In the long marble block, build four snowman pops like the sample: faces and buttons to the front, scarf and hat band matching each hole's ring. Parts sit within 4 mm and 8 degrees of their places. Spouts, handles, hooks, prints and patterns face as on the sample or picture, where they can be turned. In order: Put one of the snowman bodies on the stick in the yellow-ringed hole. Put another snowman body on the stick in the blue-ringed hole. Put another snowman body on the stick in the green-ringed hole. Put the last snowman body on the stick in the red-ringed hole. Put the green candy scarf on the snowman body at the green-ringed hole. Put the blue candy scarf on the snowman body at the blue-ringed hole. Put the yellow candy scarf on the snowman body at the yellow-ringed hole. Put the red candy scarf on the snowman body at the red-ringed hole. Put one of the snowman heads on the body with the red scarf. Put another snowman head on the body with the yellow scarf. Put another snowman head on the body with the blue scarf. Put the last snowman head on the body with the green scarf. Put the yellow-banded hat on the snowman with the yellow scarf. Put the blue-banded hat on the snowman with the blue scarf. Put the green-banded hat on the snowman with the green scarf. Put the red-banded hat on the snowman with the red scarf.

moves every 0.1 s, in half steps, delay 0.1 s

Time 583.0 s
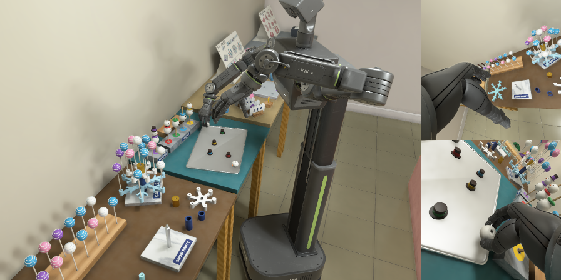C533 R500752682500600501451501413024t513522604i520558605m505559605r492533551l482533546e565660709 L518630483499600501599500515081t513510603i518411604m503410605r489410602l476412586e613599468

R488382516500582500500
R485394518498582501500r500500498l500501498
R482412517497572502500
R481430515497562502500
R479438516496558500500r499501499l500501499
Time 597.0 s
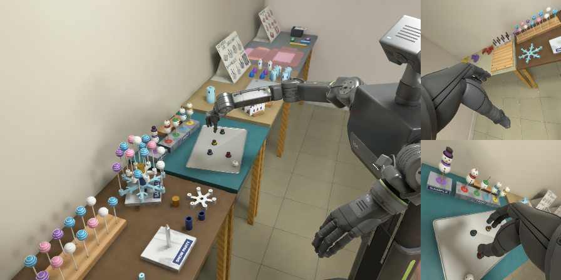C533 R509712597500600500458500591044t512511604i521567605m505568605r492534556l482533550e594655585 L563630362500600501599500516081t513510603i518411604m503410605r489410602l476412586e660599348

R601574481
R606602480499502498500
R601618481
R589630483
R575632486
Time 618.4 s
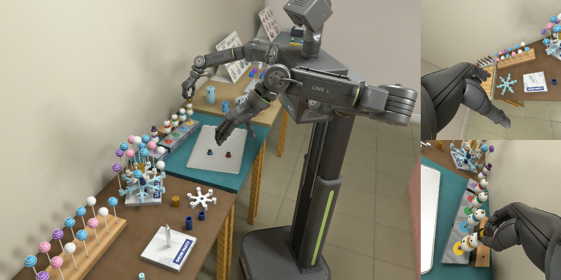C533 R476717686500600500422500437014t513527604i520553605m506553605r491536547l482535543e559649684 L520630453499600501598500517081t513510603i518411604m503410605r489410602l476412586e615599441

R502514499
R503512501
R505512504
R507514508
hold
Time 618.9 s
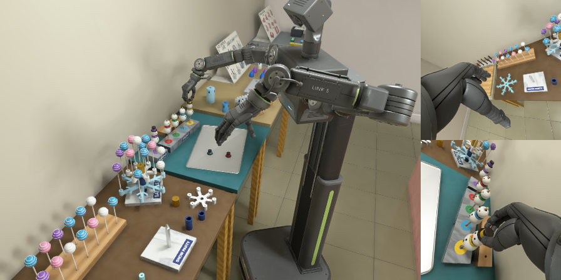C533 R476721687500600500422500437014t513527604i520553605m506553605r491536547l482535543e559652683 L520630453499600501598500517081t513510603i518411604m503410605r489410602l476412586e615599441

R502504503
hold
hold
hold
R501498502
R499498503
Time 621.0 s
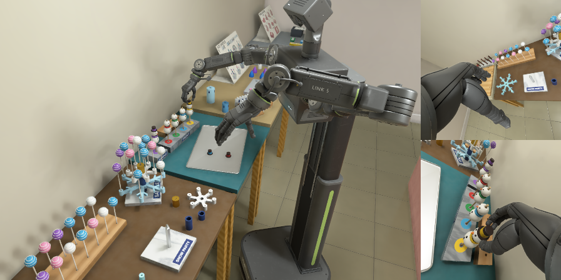C533 R476721688500600500422500437032t513517604i520561605m506562605r491534552l481534547e558653682 L520630453499600501598500517081t513510603i518411604m503410605r489410602l476412586e615599441

Rt500499500
Rr500500502
Rr500500502l500500501
hold
Rr500500501
R501500497
R501500493
R500500491
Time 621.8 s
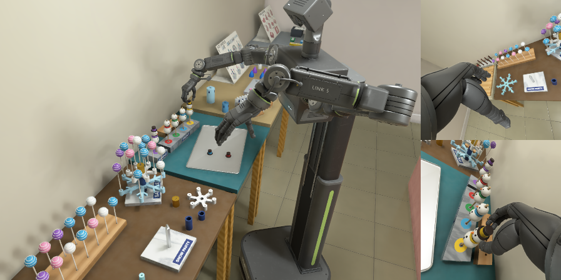C533 R476721688500600500422500437033t513517604i520562605m506562605r492533555l482533550e558653682 L520630453499600501598500517081t513510603i518411604m503410605r489410602l476412586e615599441

R501500493
hold
hold
hold
Rt500502500i500498500m500497500
Rt500508500i500493500m500492500
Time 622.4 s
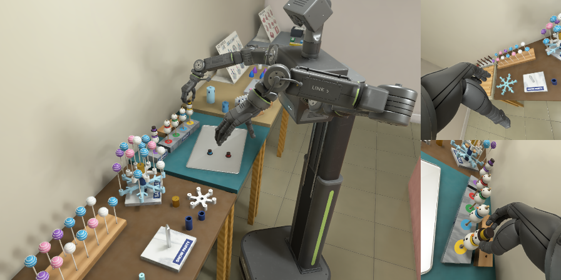C533 R475722687500600500422500437032t513517604i520561605m506561605r492533555l482533550e558653682 L520630453499600501598500517081t513510603i518411604m503410605r489410602l476412586e615599441

Rt500511500i500489500m500489500
Rt500502500i500498500m500499500
Rt500505499i499498500m499498499r500500499
Rt501509497i499497499m499496498r500500497l501500498
R503498501t501510498i499495499m500494499
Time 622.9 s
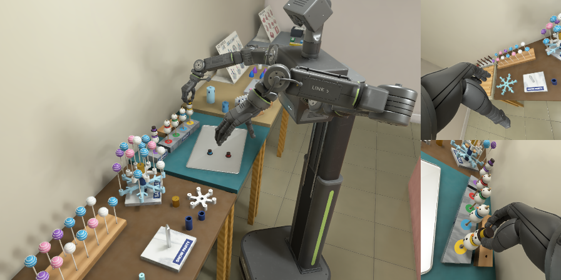C533 R475722687500600500422500437015t513526604i520554605m505554605r492533554l482533549e558653682 L520630453499600501598500517081t513510603i518411604m503410605r489410602l476412586e615599441

R507498508m500495499r500500497l501500498
R512498514t500508498i499495499l501500498
R511498512t500509498i499495499m500494498r500500498
R508498507t500510497i499494499r500500498l500500498
R504498503r500500498l500500498
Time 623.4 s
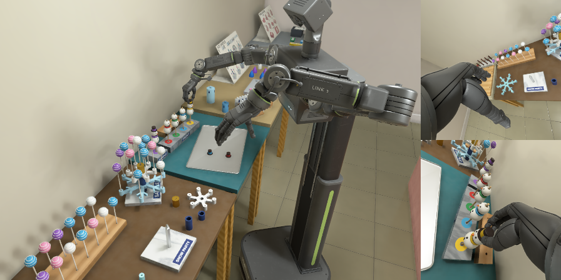C533 R476722689500600500422500437013t513527604i519553605m505552605r492533551l483533546e558653682 L520630453499600501598500517081t513510603i518411604m503410605r489410602l476412586e615599441

Rr500500498
R501498497l500501498
R500498496i500495498r499501499
R499498494
R498498492
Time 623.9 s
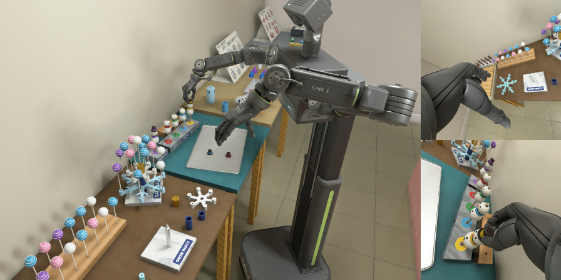C533 R476722688500600500422500437013t513527604i520552605m506552605r492534548l482534543e558653682 L520630453499600501598500517081t513510603i518411604m503410605r489410602l476412586e615599441

Rr500501499l500501499
hold
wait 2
R502498499
R499500498
hold
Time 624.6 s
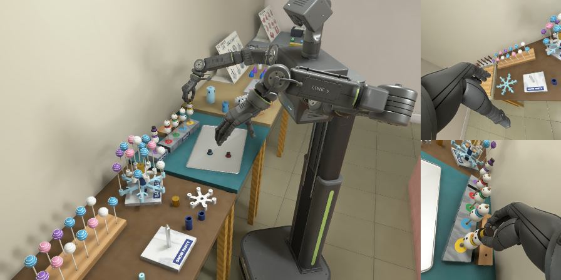C533 R476722688500600500422500437013t513527604i520552605m506552605r492535547l482535543e558653682 L520630453499600501598500517081t513510603i518411604m503410605r489410602l476412586e615599441

hold
hold
hold
Rt500505499i500498500m500497499r500501500
Rt501500500i500499500m500499500r500500499
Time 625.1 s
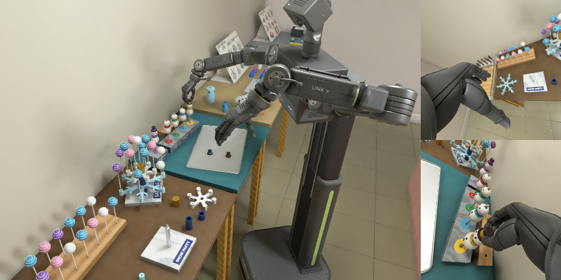C533 R475722687500600500422500437013t513527604i520553605m506552605r492535547l482535543e558653682 L520630453499600501598500517081t513510603i518411604m503410605r489410602l476412586e615599441

Rt500499500i500501500m500501500r500499500
Rt500499500i500502500m500502500r500499500
Rt500499500i500503500m500503500
Rt500498500i500503500m500503500
Rt500493500i500507500m500508500r500500503l500499501
Rt500493500r500499503l500499504
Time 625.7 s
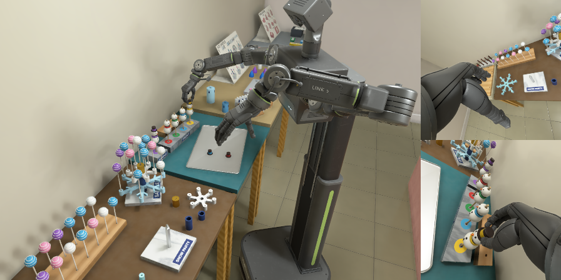C533 R475722688500600500422500437020t513523604i520556605m506556605r492534547l482535543e558653682 L520630453499600501598500517081t513510603i518411604m503410605r489410602l476412586e615599441

Rr500500505
Rr500500504
Rr500500503l500499504
Rt500499500
Rr500500502
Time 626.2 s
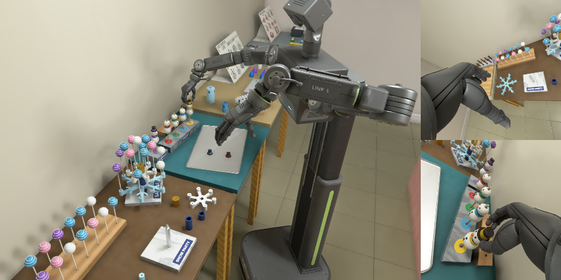C533 R475722688500600500422500437032t513517604i520562605m506562605r492534553l482533548e558653682 L520630453499600501598500517081t513510603i518411604m503410605r489410602l476412586e615599441

hold
hold
R506482494e505478509
R510466485
R522458458500496500500
R536464425500494500500
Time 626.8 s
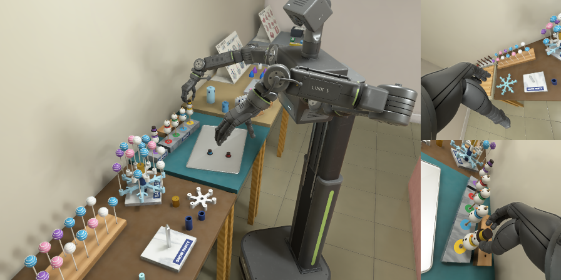C533 R476719686500600500422500437033t513517604i520562605m506562605r492534555l482533550e560648684 L519630453499600501598500517081t513510603i518411604m503410605r489410602l476412586e615599441

R552486391500490500500
R561508370498488501500
R566530363497486499500
R565546366497484499500
R563560369497484499500
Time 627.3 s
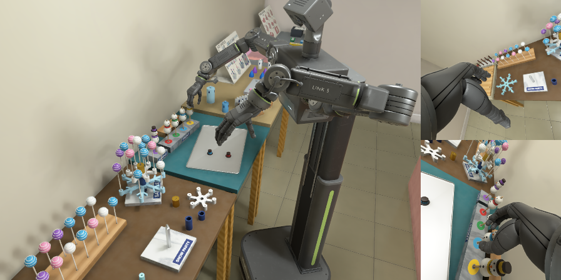C533 R487719662500600501427501431033t513517604i520562605m506562605r492534555l482533550e563634687 L520630453499600501598500517081t513510603i518411604m503410605r489410602l476412586e615599441

R560568373497484499500
R557576377498484501500
R556584382498484501500
R549592390498484501500
R544598402498486501500
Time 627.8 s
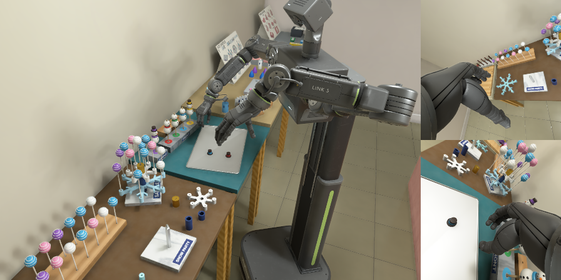C533 R500735636500600500436500423033t513517604i520562605m506562605r492534555l482533550e565651685 L520630453499600501598500517081t513510603i518411604m503410605r489410602l476412586e615599441

R532592430500490500500
R523578455500494500500
R513550479
R507522492501498502500
R503506498
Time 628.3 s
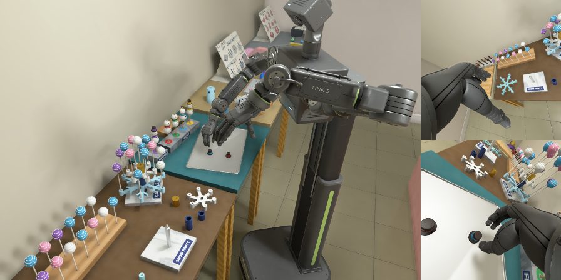C533 R505752624500600500441500420033t513517604i520562605m506562605r492534555l482533550e566665679 L520630453499600501598500517081t513510603i518411604m503410605r489410602l476412586e615599441

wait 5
R501498502
hold
hold
R501500502
hold
hold
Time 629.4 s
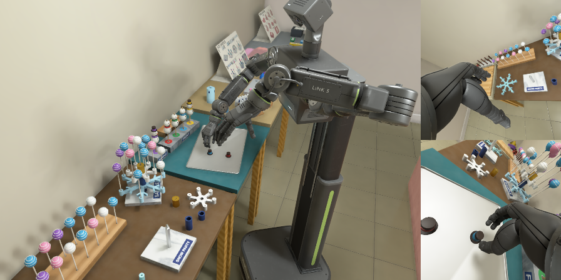C533 R505752624500600500441500419033t513517604i520562605m506562605r492534555l482533550e566666679 L520630453499600501598500517081t513510603i518411604m503410605r489410602l476412586e615599441

hold
R500514496
R496528493
R495538491
R496540493
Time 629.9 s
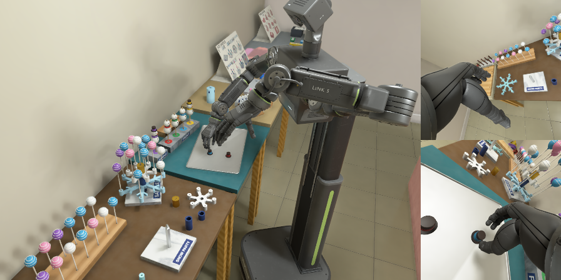C533 R504756623500600500441500419033t513517604i520562605m506562605r492534555l482533550e565669677 L520630453499600501598500517081t513510603i518411604m503410605r489410602l476412586e615599441

R501536497
R502530499
hold
hold
hold
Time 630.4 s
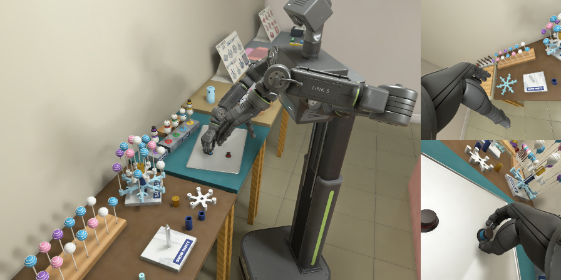C533 R504762622500600500441500419033t513517604i520562605m506562605r492534555l482533550e565673674 L520630453499600501598500517081t513510603i518411604m503410605r489410602l476412586e615599441

hold
Rt500505500i499494500m500494500
Rt500511500i500489500m500488500
Rt500509500i500491500m500491500
Rt500505499i500498499m499498499
Rt500508498i499497499m499497498r500500498l501501498
Rt501511496i499496498m499495497
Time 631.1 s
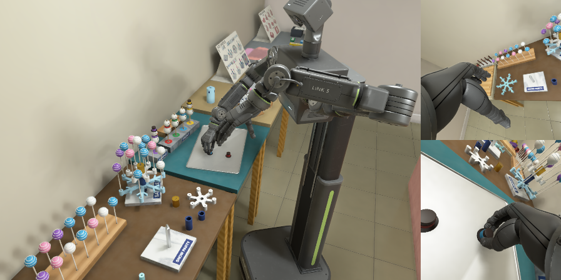C533 R504762622500600500441500419016t513525604i520553605m505554605r492534555l482533550e565673674 L520630453499600501598500517081t513510603i518411604m503410605r489410602l476412586e615599441

R501488502i499495499r500500497
R501464502t500509498i499494499m500494498l500500498
R494434510500502500500r500500498
R486404524500506500500r500500498l500500498
R472386541500510500500i499496498r500500498
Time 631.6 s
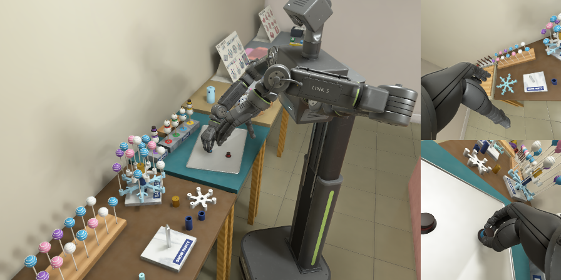C533 R503755623500600500440500420014t513526604i520552605m505553605r492534551l482533546e565667678 L520630453499600501598500517081t513510603i518411604m503410605r489410602l476412586e615599441

R460382556499512498500
R449386569499514498500t501510497r500500498l500501498
R440394581499514498500
R436402586498514501500
R432410592498514501500t500509497r500501499l500501499
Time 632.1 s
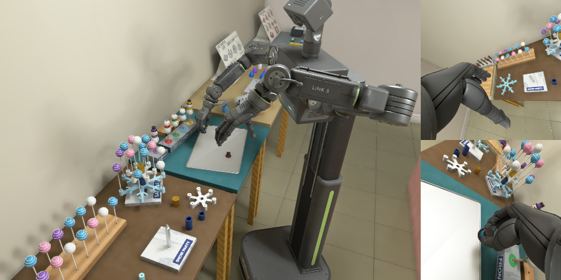C533 R493731637501600500433501426014t513527604i519552605m505553605r492533549l482534544e563648685 L520630453499600501598500517081t513510603i518411604m503410605r489410602l476412586e615599441

R428416597500516500500
R425424601500516500500
R422432603501514502500
R423444604501512502500i500496499r499501499
R430460596501510502500
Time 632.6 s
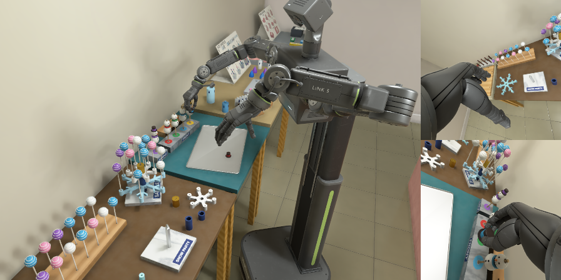C533 R476714658500600500425500434014t512526604i519552605m505553605r492534548l482535543e560646685 L520630453499600501598501517081t513510603i518411604m503410605r489410602l476412586e615599440

R442480580500508500500
R462494555500506500500
R482500529
hold
hold
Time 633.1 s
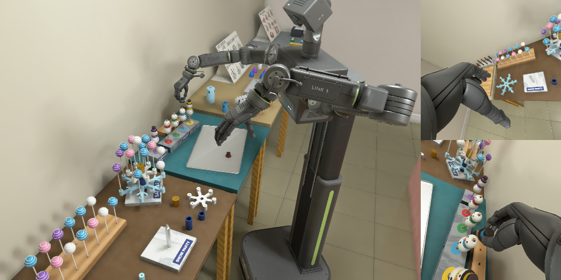C533 R466710672500600499422499437013t512527604i520552605m505553605r491535547l482535543e555653681 L519630453499600501598500517081t513510603i518411604m503410605r489410602l476412586e615599440

hold
hold
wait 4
R503498498
hold
hold
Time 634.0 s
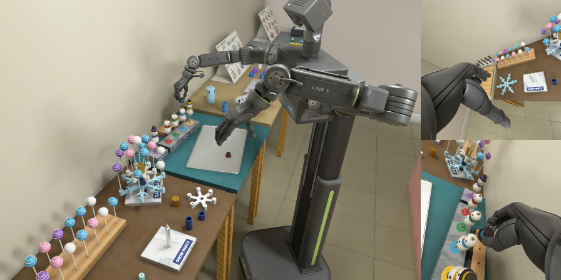C533 R466710672500600499422500437013t512527604i520552605m505553605r491535547l482535543e555653681 L520630453499600501598500517081t513510603i518411604m503410605r489410602l476412586e615599440

hold
R504514495
R506530490
R506538490e497512495
R506534494
R503524498
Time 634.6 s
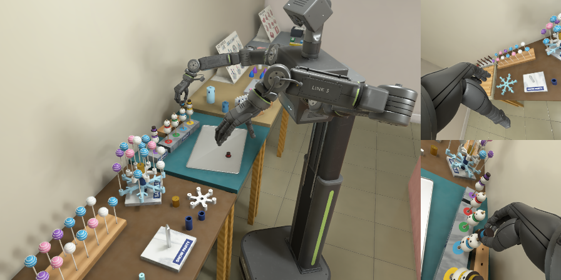C533 R467716671500600499422500437013t512527604i520552605m505553605r491535547l482535543e555655680 L520630453499600501598500517081t513510603i518411604m503410605r489410602l476412586e615599441

R503518501
R503512501
R503512501
R504514500
R504514500
